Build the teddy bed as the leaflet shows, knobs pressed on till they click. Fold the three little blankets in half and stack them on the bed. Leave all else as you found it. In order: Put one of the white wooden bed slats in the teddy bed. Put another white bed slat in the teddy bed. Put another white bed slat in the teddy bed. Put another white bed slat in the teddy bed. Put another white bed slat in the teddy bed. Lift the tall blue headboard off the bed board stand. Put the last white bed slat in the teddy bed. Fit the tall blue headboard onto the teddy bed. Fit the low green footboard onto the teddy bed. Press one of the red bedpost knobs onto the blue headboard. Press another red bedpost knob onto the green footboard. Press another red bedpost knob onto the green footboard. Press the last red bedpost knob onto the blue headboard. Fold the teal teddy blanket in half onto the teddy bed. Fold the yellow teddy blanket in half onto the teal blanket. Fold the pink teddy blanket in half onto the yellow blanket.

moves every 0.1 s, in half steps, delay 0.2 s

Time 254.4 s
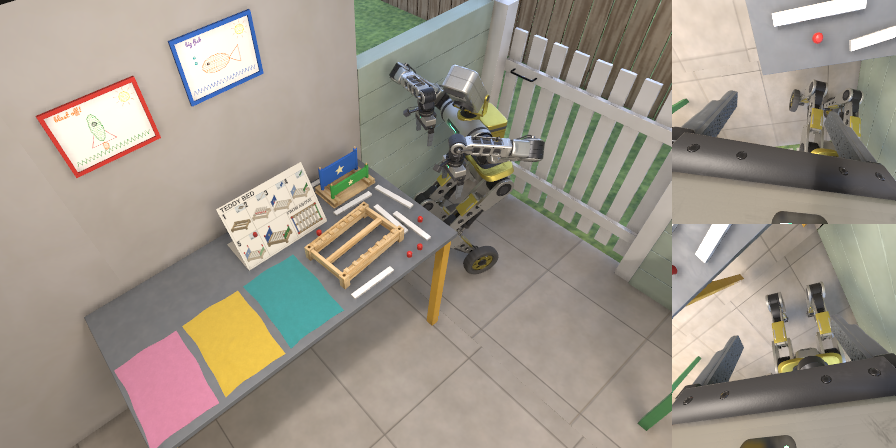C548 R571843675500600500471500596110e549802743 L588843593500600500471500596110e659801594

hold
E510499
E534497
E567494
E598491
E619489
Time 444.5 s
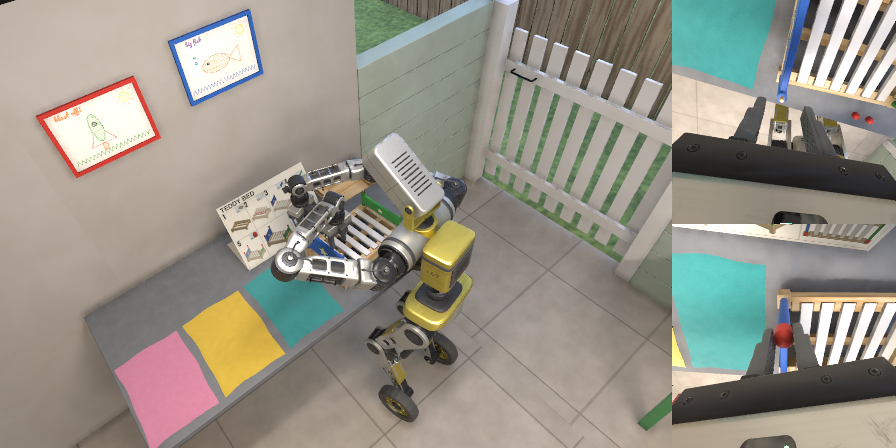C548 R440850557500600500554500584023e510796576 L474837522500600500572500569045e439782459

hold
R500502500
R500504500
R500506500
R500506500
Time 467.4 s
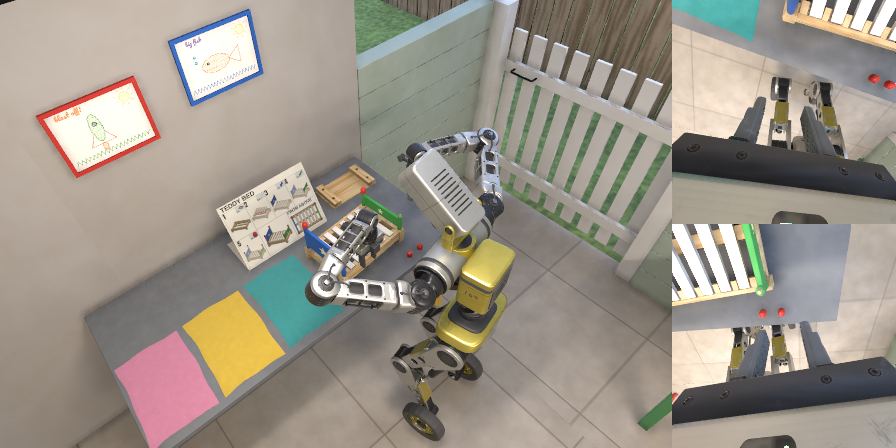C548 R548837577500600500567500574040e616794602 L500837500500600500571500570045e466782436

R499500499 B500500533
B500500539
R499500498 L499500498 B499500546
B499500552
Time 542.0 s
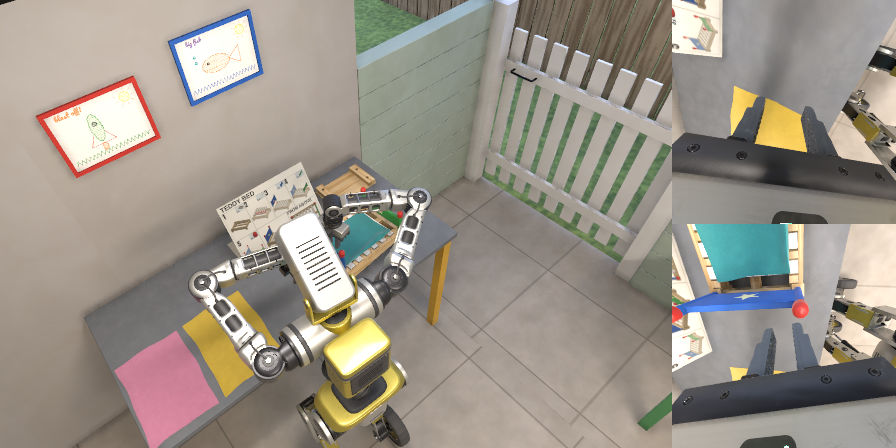C548 R469838520495600505580507440028e544792525 L431838488479595524561532428046e378786444

R422512463500506500500 L421512465493502496500
R422512463500506500500e414482507 L422512463491504495500
R422512463498504499500e413484502 L422512463491504495500
R422512463498504499500e411490496 L421512465494502494500
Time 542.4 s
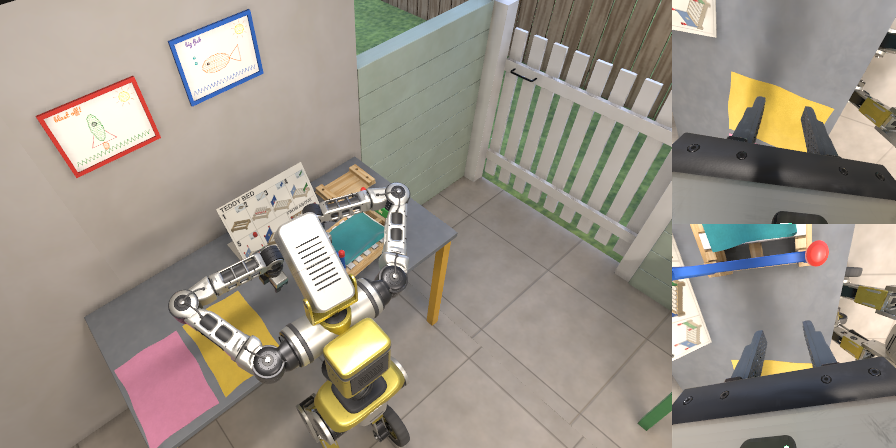C548 R453841512496600505577506437047e527789529 L414841480484597520561526425046e366791431

R422512463499506502500e415494491 L423514466492502493500
R422512463499506502500 L423512466491502495500
R422512463500504500500 L421510465493502496500
R422512463500504500500 L421512465493502496500e485514424
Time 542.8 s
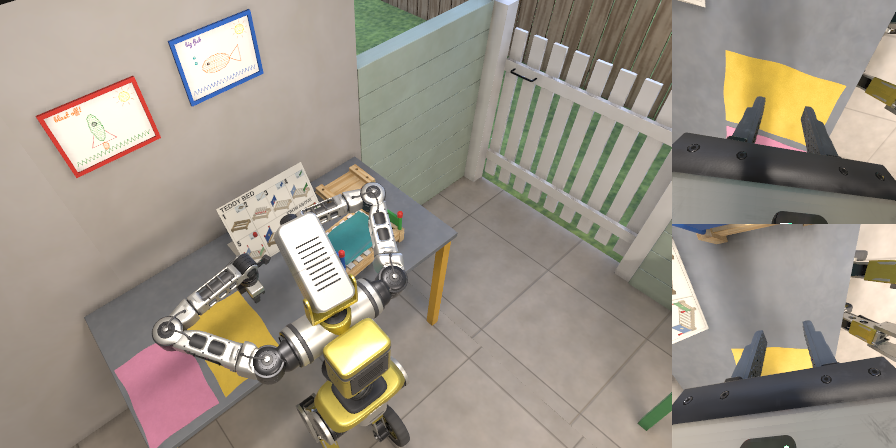C548 R435843504497600504574505433047e507786528 L397844472489598515560518422046e356797413

R422512463499504502500 L421514465491502495500e491508429
R425518462497506501500 L423516466491502495500e494516436
R432534466 L431530468493502496500e497524447
R440550471500504500500 L437548472495500497500e499524455
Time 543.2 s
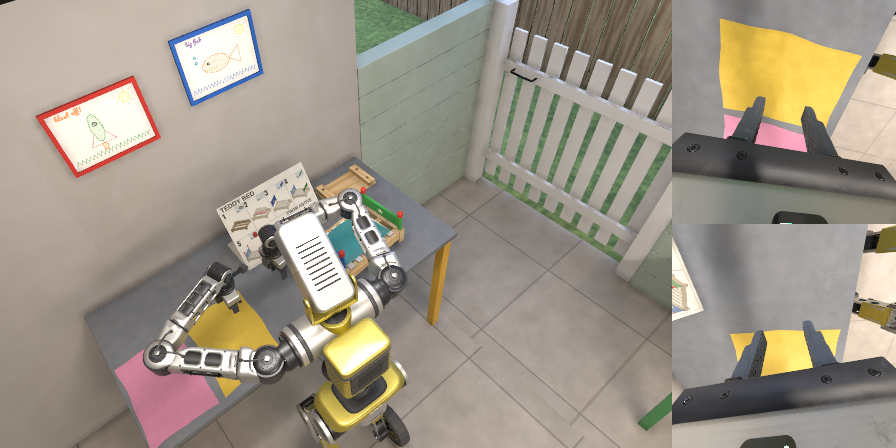C548 R418846496498600503572504431047e488787523 L379846464494599509560511421046e353800396

R447562476 L447562476495500497500e501522463
R452568479497502501500 L451568478497500498500
R454570480497502501500 L452570479497498498500
R454570480500502500500 L454570480497498498500
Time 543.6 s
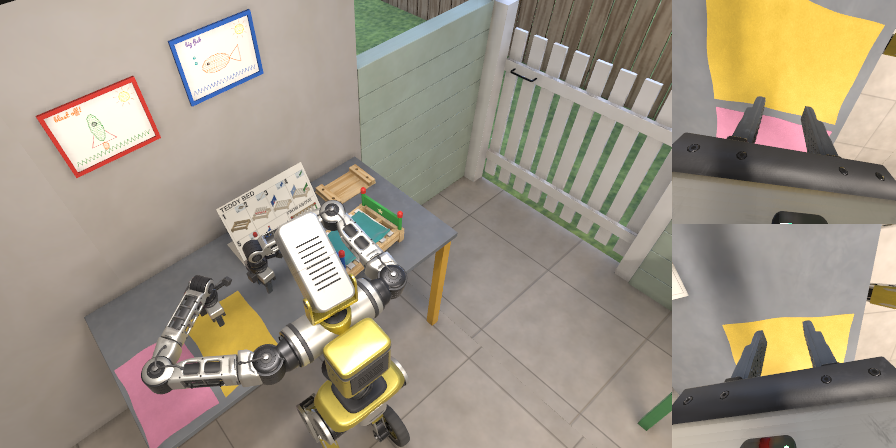C548 R405858489499600502570502429047e473793516 L366858458497600505559506420046e353805386

R455572478500502500500 L454572480497498498500
R455570478497502501500e456544460 L455570478497498498500
R458568480498502499500e461540456 L458568480497500498500
R465564481500502500500 L464564483497500498500
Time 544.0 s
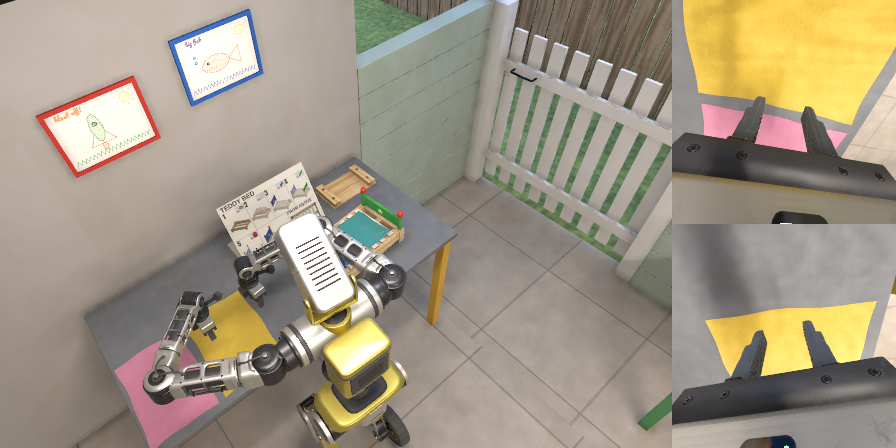C548 R394874484500600501569501427047e463804509 L355874453499600502561502421046e353810381

R477558488 L475560487
R489552496 L487552495
R497554498 L497552498
R498552499 L500552500e499510513
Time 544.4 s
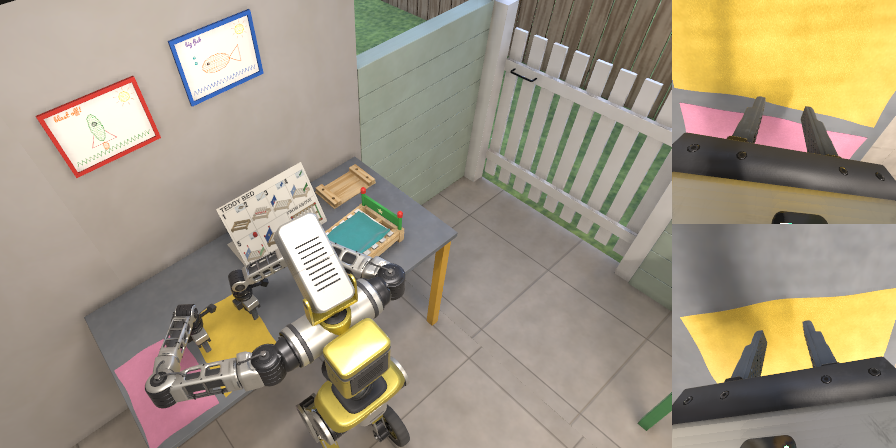C548 R388888481500600500568500426047e455813500 L349888450501600500561500421046e354814380

R499542502 L500542500
R500530500 L499528502
R500520500 L502522501
R500514500 L500516500
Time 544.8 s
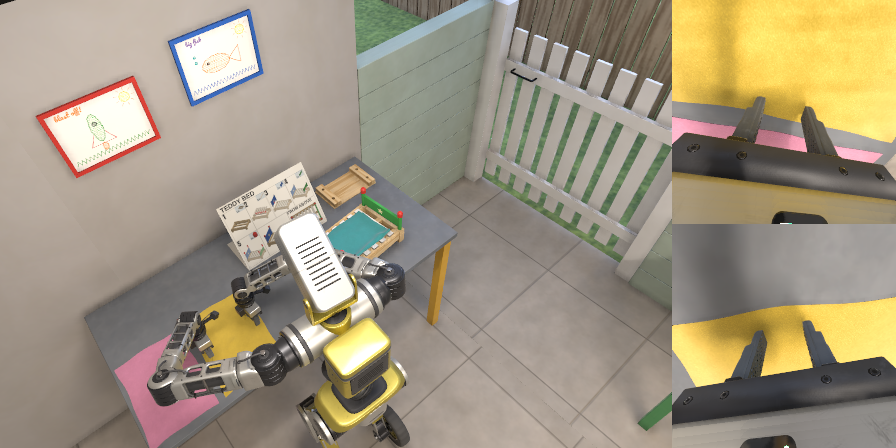C548 R387898481500600500568500426047e454820497 L348898450500600500561500420046e354817382

R500512500 L500512500
R500510500 L500510500
R500506500 L500506500
hold
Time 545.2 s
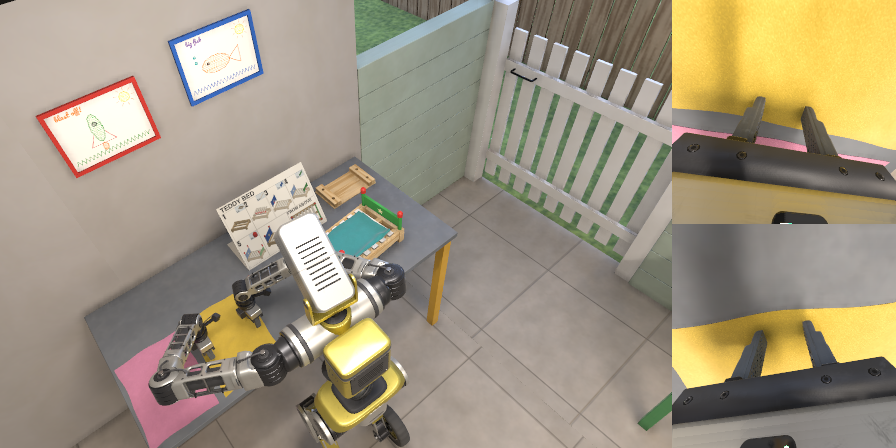C548 R388901481500600500568500427047e454823496 L348902450500600500561500420046e354819384

hold
R500502500500502500495 L500504500500500500495
hold
R499502502500500500495 L501504498500500500495
hold
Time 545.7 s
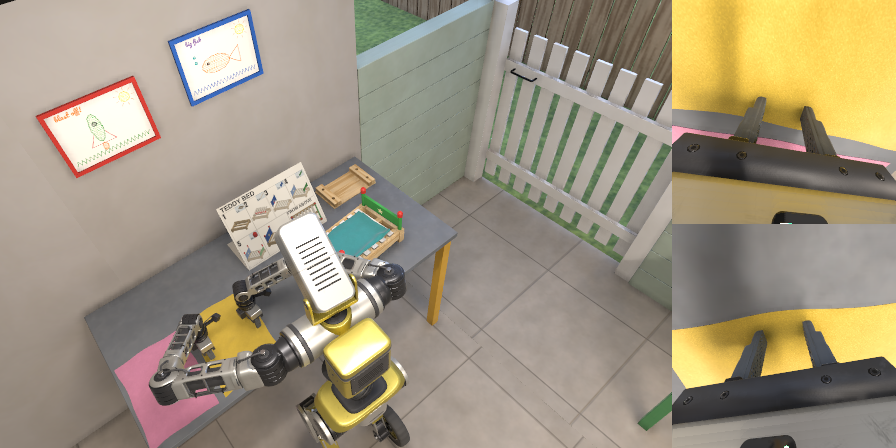C548 R388902481500600500567500426041e454823495 L348902450500600500561500421042e354819384

R499502502500500500495 L501504498498500499495
hold
R500502500500500500495 L500504500500500500495
hold
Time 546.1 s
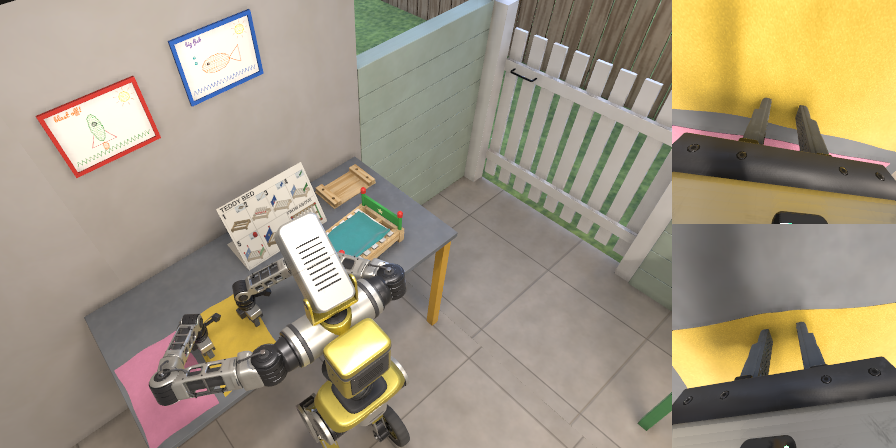C548 R388902481500600500567500426032e454823495 L348902450500600500561500420032e354819384

R500502500500500500495 L501504498501500498495
hold
R499502502500500500495 L499504497498500499495
hold
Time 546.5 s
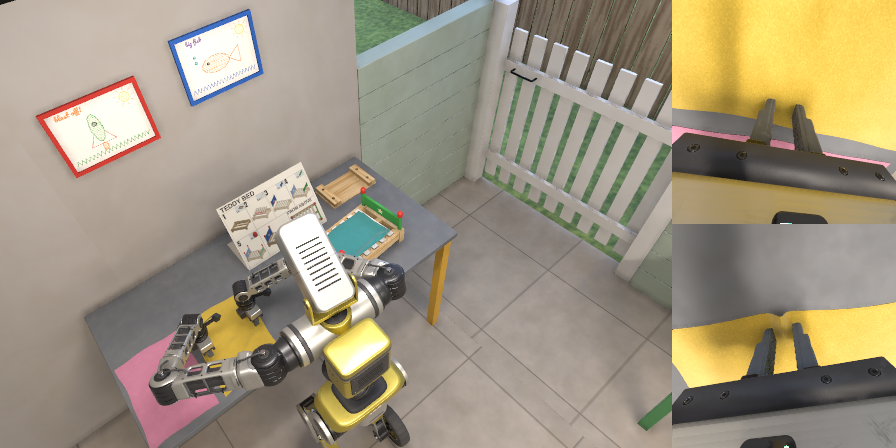C548 R388902481500600500567500426022e454823495 L348902450500600501561501420023e354819384

R500504500500500500495 L501504498500500500495
hold
R503504499500500500496 L501504498498500499496
hold
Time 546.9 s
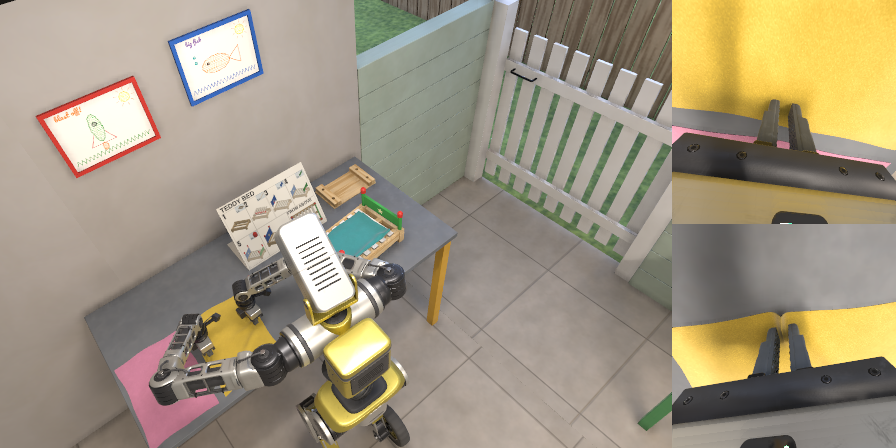C548 R387901481500600500567500426013e454823495 L348902450500600501561501420013e354819384

R502504501500500500497 L499504497498500499497
hold
L501504498500498500497
hold
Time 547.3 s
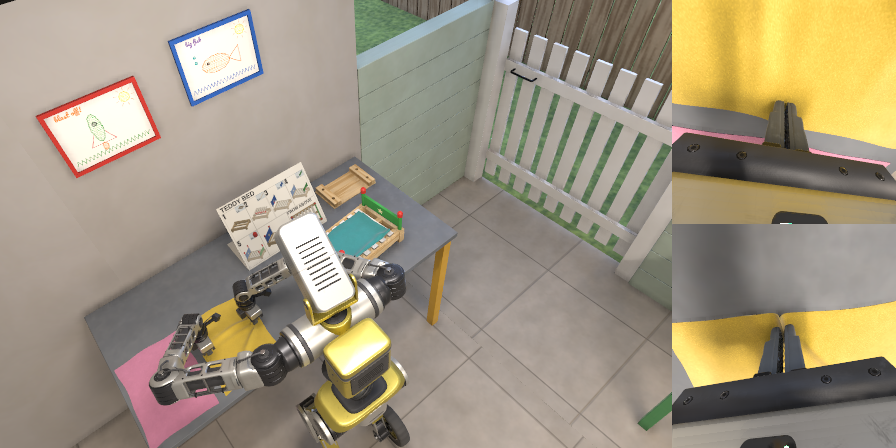C548 R387901481499600500568501426005e454823496 L348902450500600500560500420003e354819384

R502504501501500498497
hold
hold
hold
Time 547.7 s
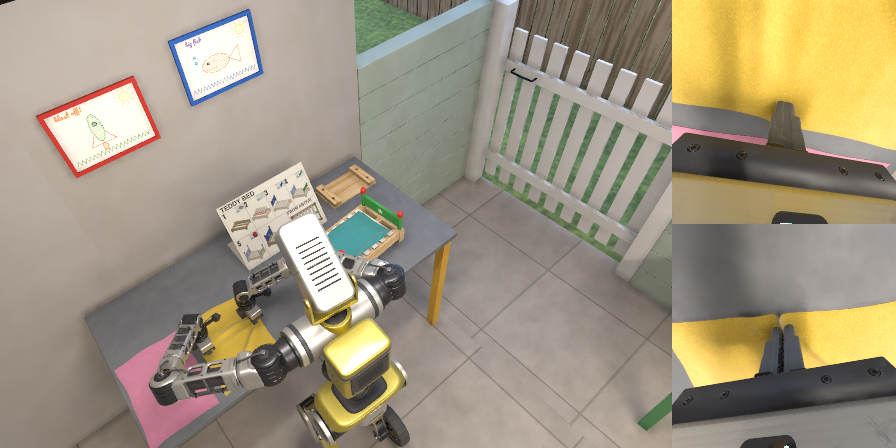C548 R387901481499600500568501426004e454823496 L348902450500600500561501421000e354819384

hold
R502504501500500500505
hold
hold
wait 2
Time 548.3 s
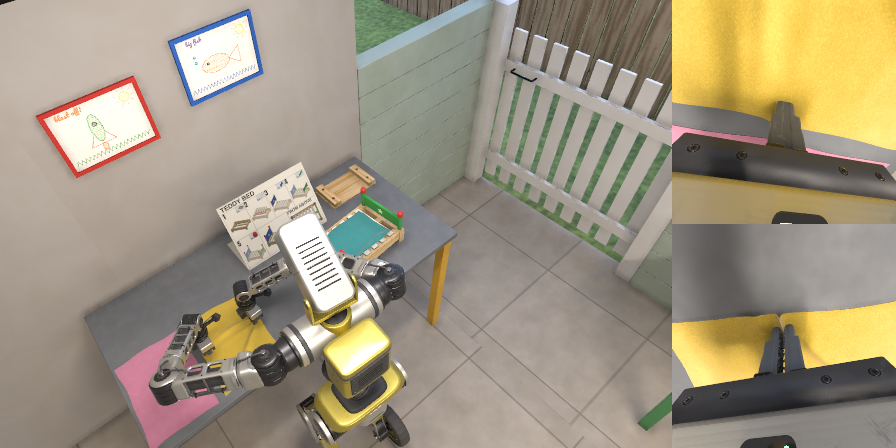C548 R387901481499600500567501426004e454823496 L348902450500600500561501421000e354819384

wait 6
L499498497
L498492499
L499486502
L499486502
L500492500
hold
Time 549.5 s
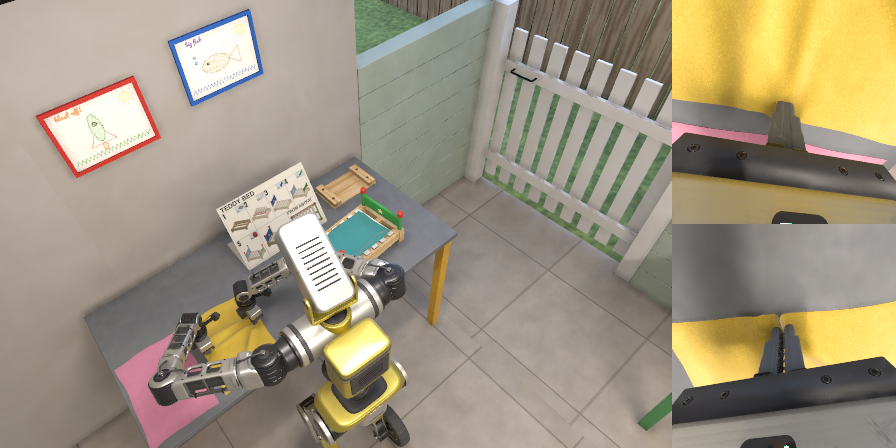C548 R387901481499600500567501426004e454823496 L348900450500600500561500421000e354818383

hold
hold
L498498503500500500540
L498498503500500500540
L499500502500500500535
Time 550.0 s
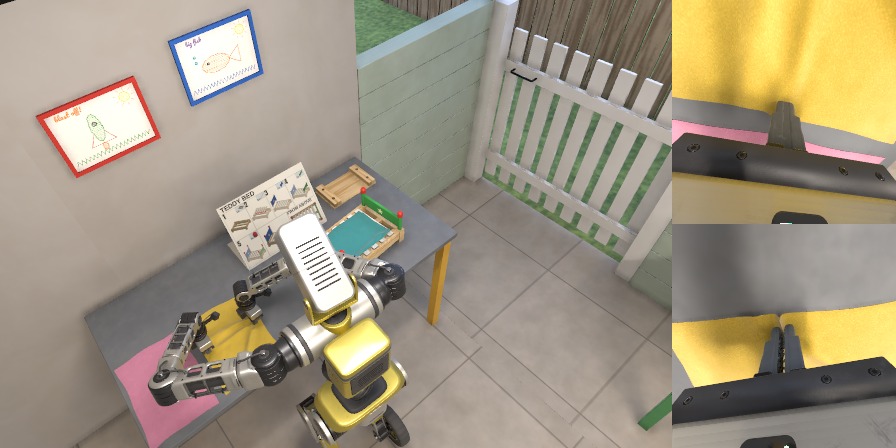C548 R387901481499600500567501426004e454823496 L348899450500600500561500421000e354818383

hold
hold
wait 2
L499504502
L499508502
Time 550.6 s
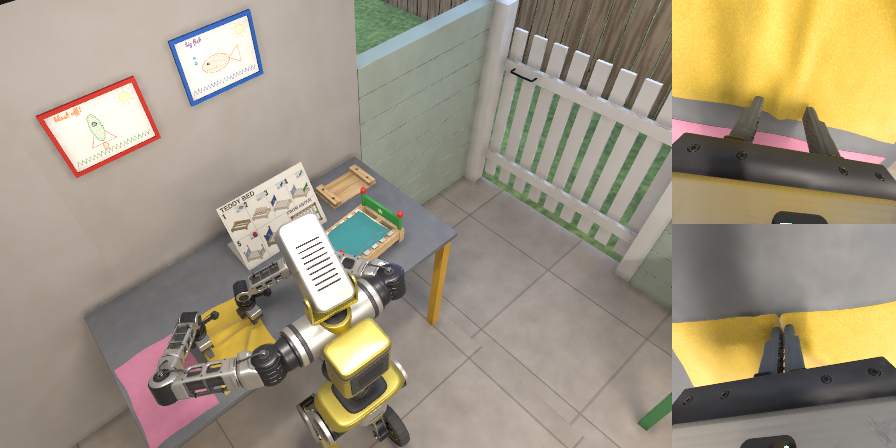C548 R387901481499600500567501426004e454823496 L348899450500600500561500421050e354818383

L500512500
L500512500
L500512500
L500510500
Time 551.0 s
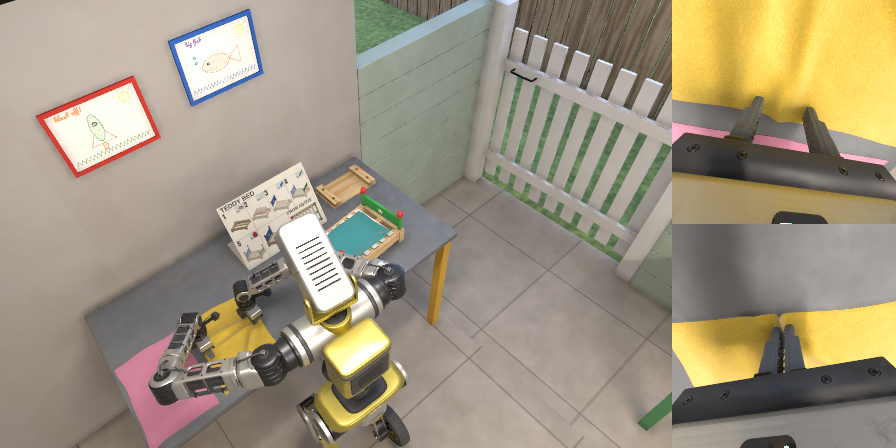C548 R387901481499600500567501426004e454823496 L348901450500600500561500421050e354819384

L500506500
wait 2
L500506500500502500497
hold
L500506500500500500497
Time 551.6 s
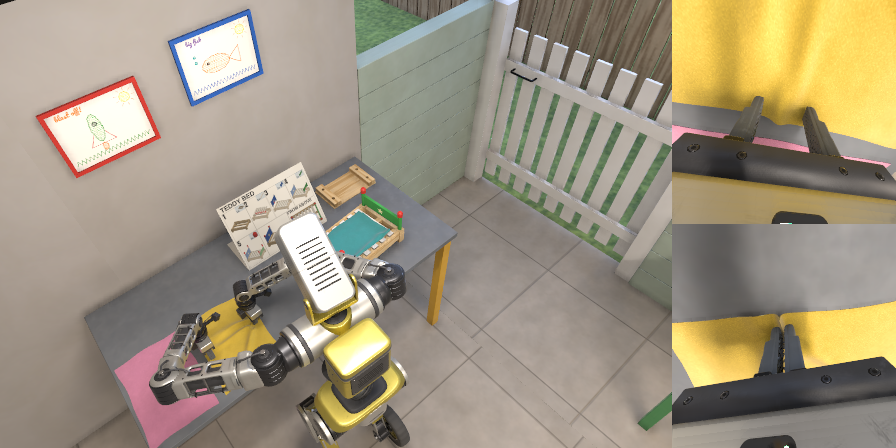C548 R387901481499600500567501426004e454823496 L348902451500600500561500421051e354819384

hold
L500506500500500500497
hold
L500506500500500500497
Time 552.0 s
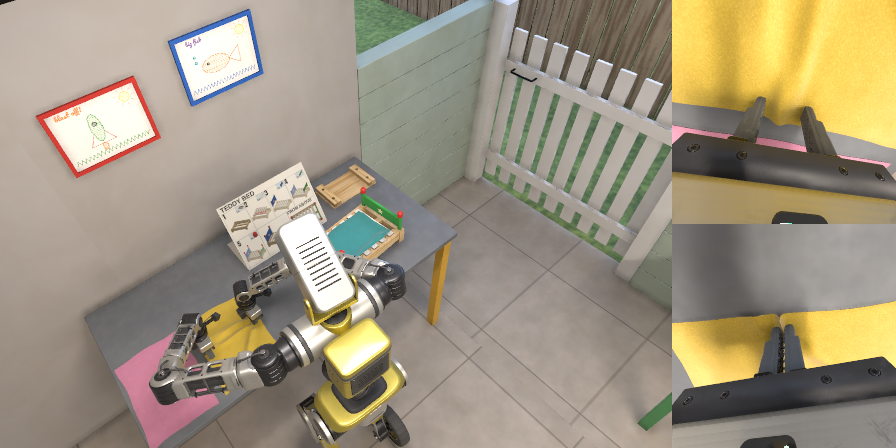C548 R387901481499600500567501426004e454823496 L348902451500600500561500421045e354819384

hold
L500506500500500500497
hold
L498506499500500500497
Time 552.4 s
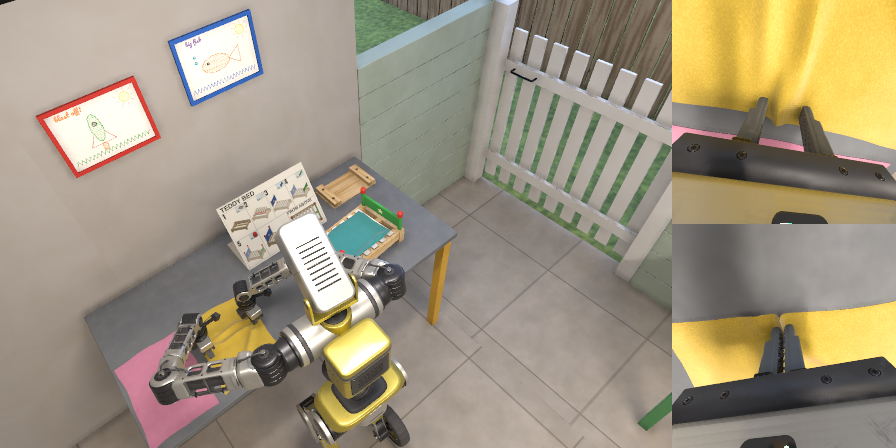C548 R387901481499600500567501426004e454823496 L348902451500600500561500421041e354819384

hold
L500506500500500500497
hold
L500506500500500500497
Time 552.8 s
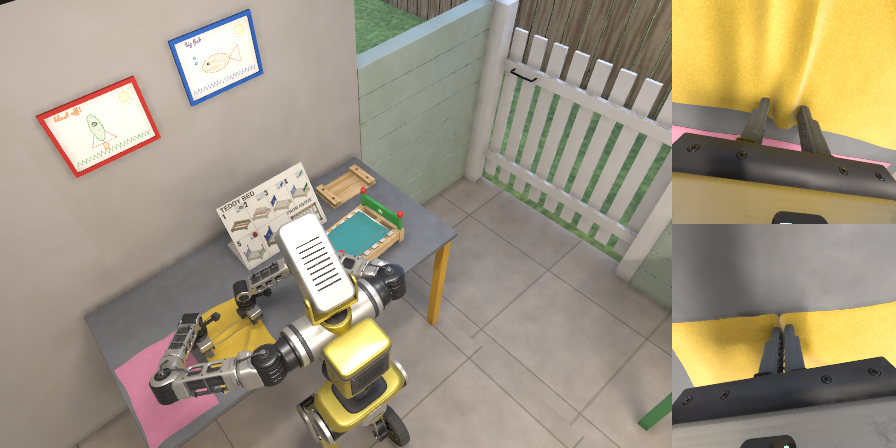C548 R387901481499600500567501426004e454823496 L348902451500600500561500421036e354819384

hold
L498506499500500500497
hold
L501506498500500500497
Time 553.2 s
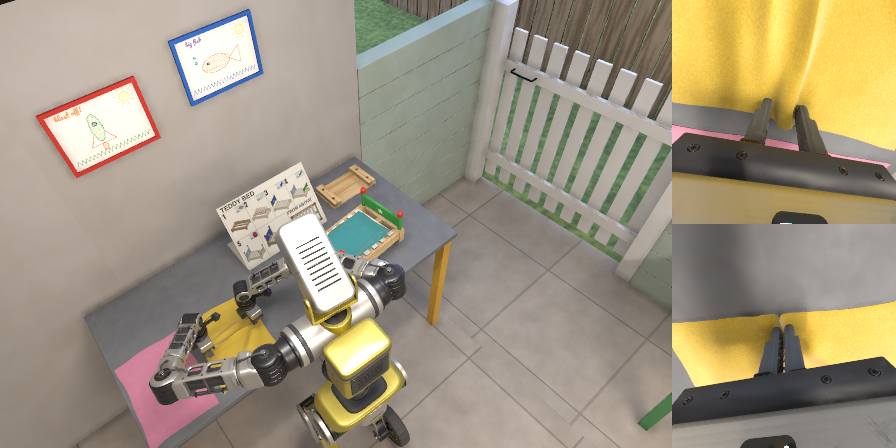C548 R387901481499600500567501426004e454823496 L348902451500600500561500421031e354819384

hold
L500506500498502499497
hold
L498506499500500500497
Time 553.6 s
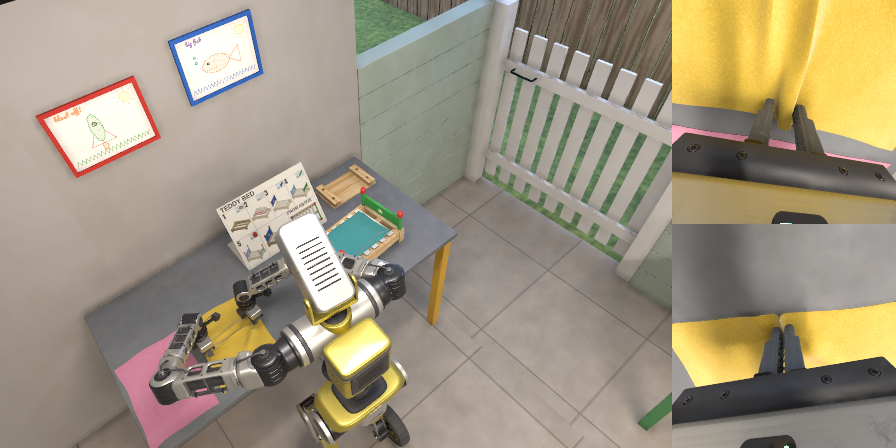C548 R387901481499600500567501426004e454823496 L348902451499600500561501421026e354819384

hold
L501506498500500500497
hold
L501506498500500500497
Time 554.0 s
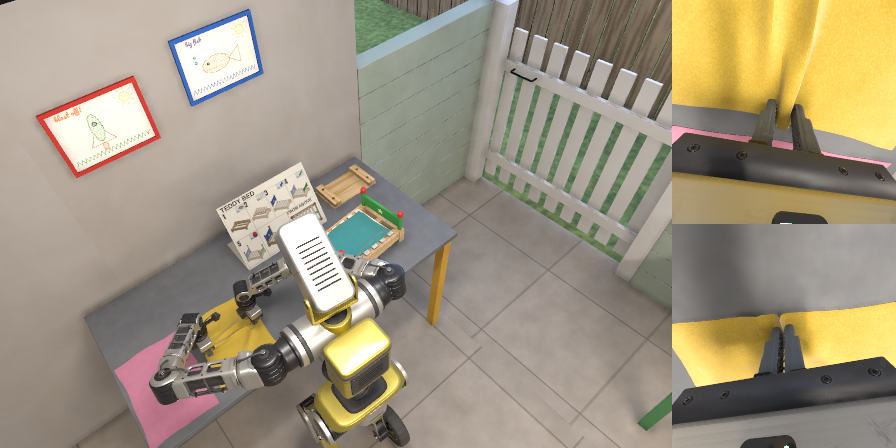C548 R387901481499600500567501426004e454823496 L348902451500600500561500421020e354819384

hold
L499506497499500497497
hold
L501506498500500500497
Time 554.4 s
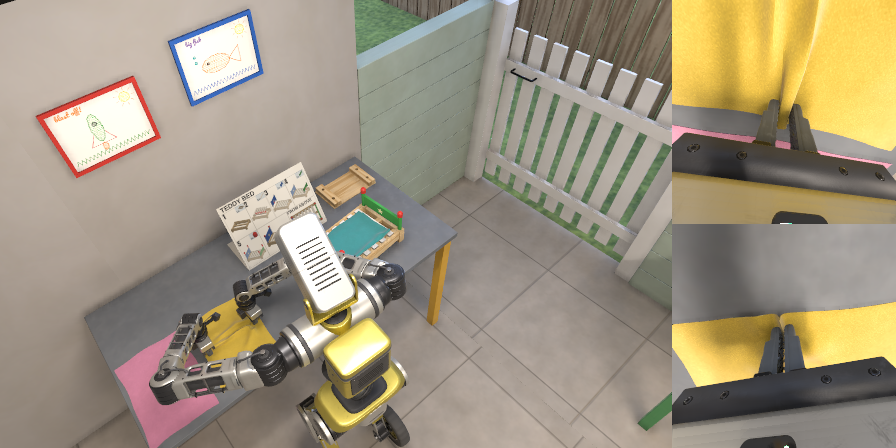C548 R387901481499600500567501426004e454823496 L348902451499600500561501421015e354819384

hold
hold
hold
hold
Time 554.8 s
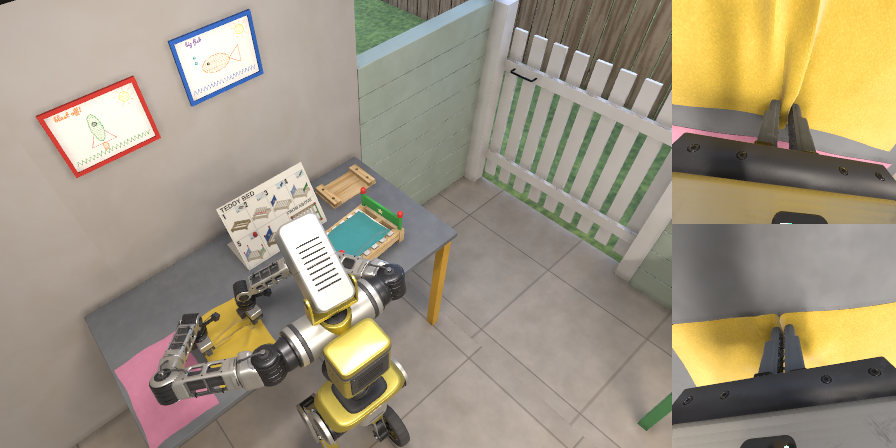C548 R387901481499600500567501426004e454823496 L348902451500600501561501421013e354819384

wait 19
R502502501 L499504497498500499495
L499502497498500499504
L500502500500500500504
hold
hold
hold
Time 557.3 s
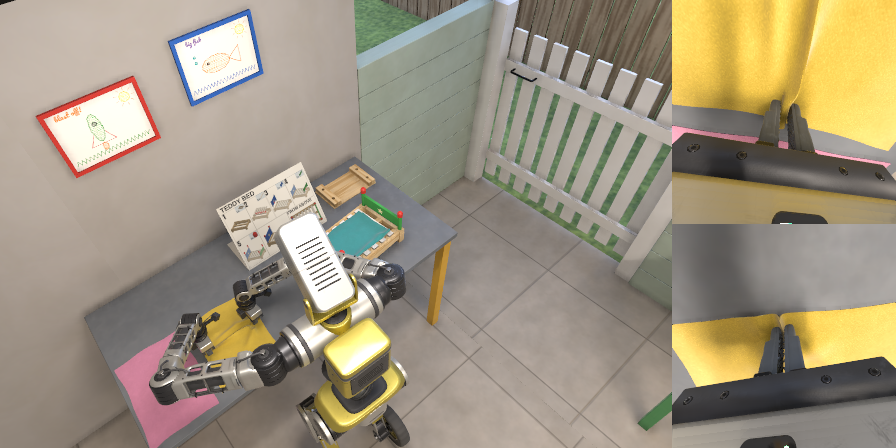C548 R387901481499600500567501426004e454823496 L348902451500600500561500421011e354819384

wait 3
R501492503 L498492499
R501480503 L498482499
R498468499 L500470500
R499464497e497472505 L500464500
R500462500498498499500 L500462500
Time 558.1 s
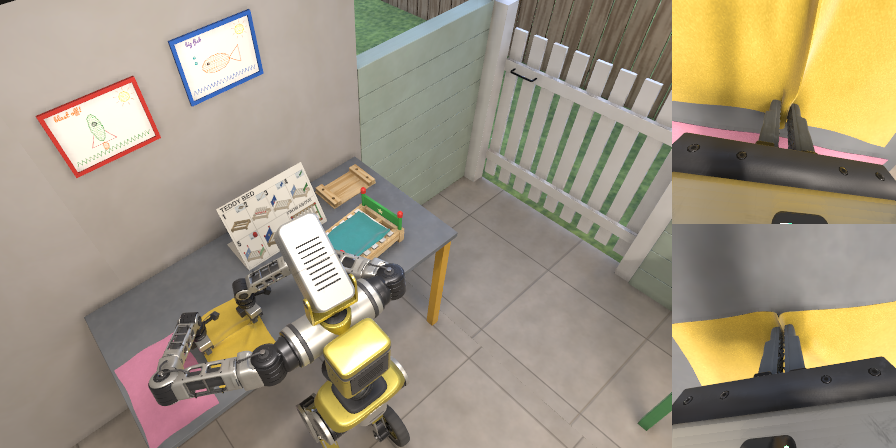C548 R388898481499600500568501426004e455822497 L348899451500600500561500421011e354819383

R500462500 L500462500
R500462500 L500460500
R500460500 L500460500
R500460500 L500462500
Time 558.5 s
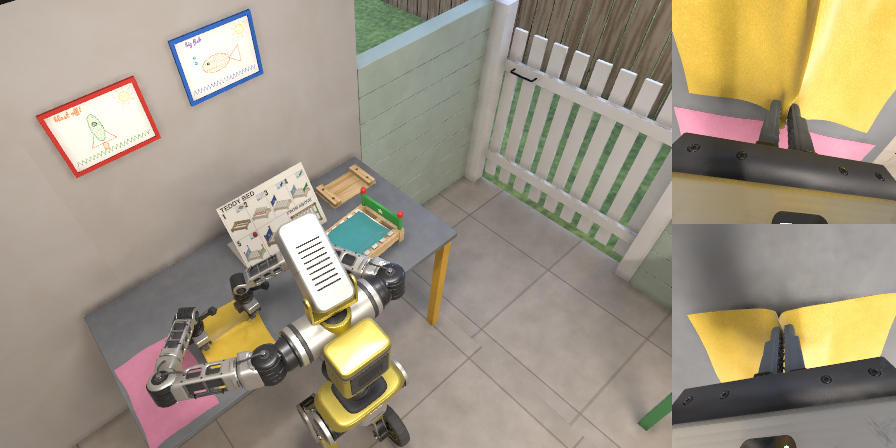C548 R387890481499600499568500427004e455816499 L348890451500600501561500421011e354816381

R500462500503498499500 L500460500
R502458501504496500500 L500456500502500501500e500478493
R500452500503496502500 L500452500503500502500e501478491
R500448500502496504500 L500450500504500505500
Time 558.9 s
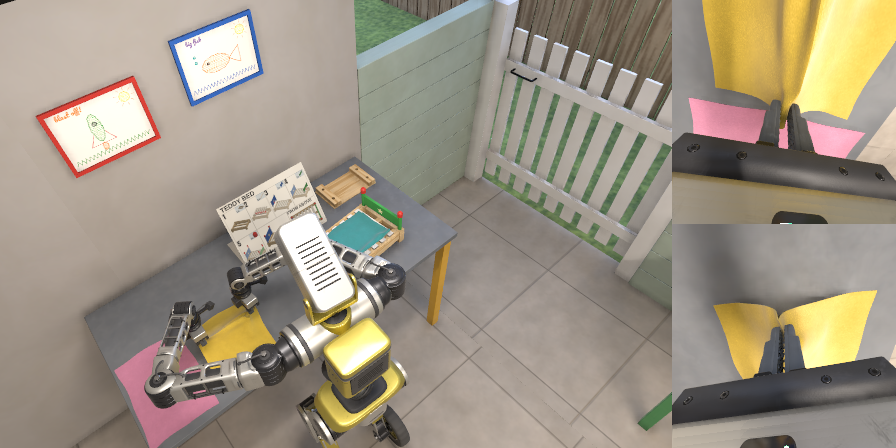C548 R388881481499600501569501428004e455811500 L348881450500600501561501421011e354814380

R500448500505496503500 L500450500504500505500
R500448500505498503500e502464501 L500448500505500503500
R500450500505498503500e504462500 L500450500503500502500
R500450500505496503500 L500450500503500502500
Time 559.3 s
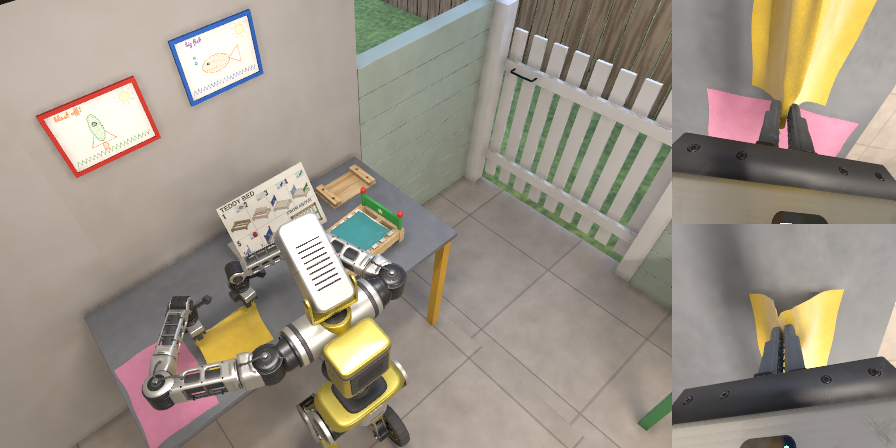C548 R388869481497600504571505430004e457804502 L348870450497600504561505421011e354810377

R500450500505496503500 L500448500504500505500
R502448501505496503500 L500448500504500505500
R502448501503496502500 L500448500505500503500
R502448501503496502500 L499448502505500503500
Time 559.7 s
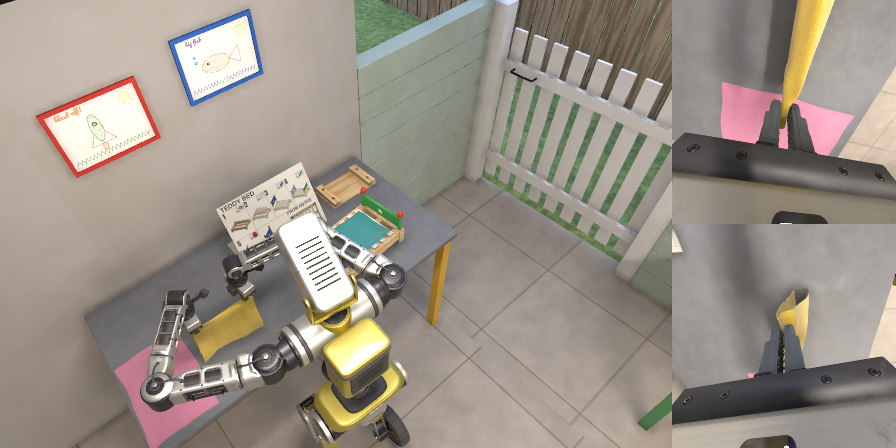C548 R388858481494599508573510432004e458797502 L348858450494600508561510421011e355807374

R500448500505496503500 L501448503505500503500
R502442501507498504500 L503442502505500503500
R503434502507498504500e513456494 L503436502506500506500
R506428506507498504500 L505430503506500506500
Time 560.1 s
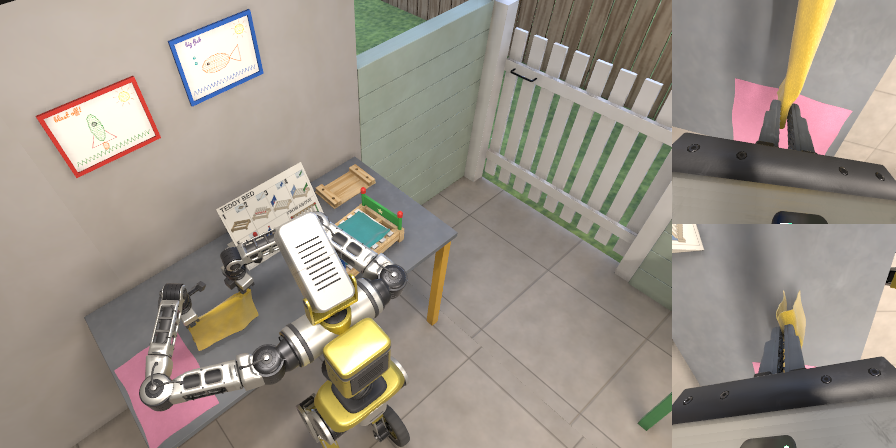C548 R388846481491599511574514435004e459790502 L348846451492599512561514422011e355805373

R506426506507500504500 L507426504506502506500
R506426506507500504500 L504424505506500506500
R507426504509498505500 L504426505507500504500
R507424504509498505500 L506426506509500505500e502472508
